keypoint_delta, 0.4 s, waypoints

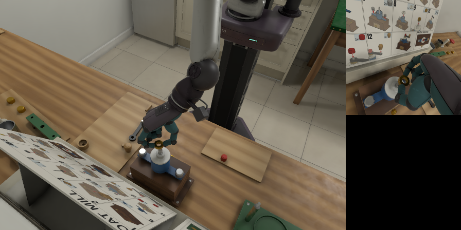R -23 551 379, 3 98 -18, -99 0 -16, 11, tips 18 28 106, 18 65 108, 6 45 63, -10 43 56, -22 41 51. Base. Camera 730, 2 74 67, 100 -3 0

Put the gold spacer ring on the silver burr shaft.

R505521498488500498510500502t500503498i501494497m500500501r500500500l501500500
